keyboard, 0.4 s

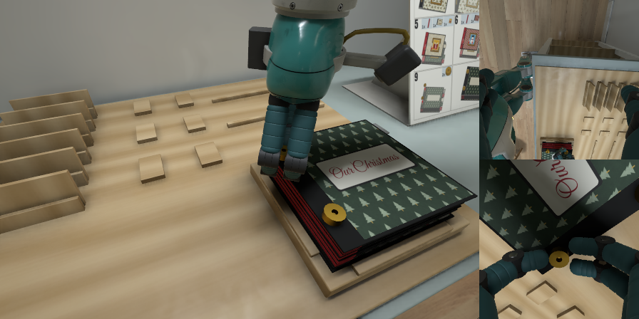R 52 178 201, -1 100 0, -27 0 -96, 19, tips 0 -18 129, 12 17 131, -12 17 130. L -385 -110 -44, 0 100 1, -38 -1 93, 126, tips 0 75 145, 12 -74 147, -12 -74 147. Base. Head -22 42. Camera 244, 0 67 74, 100 0 0

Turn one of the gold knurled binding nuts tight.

R> a1 w1 q49
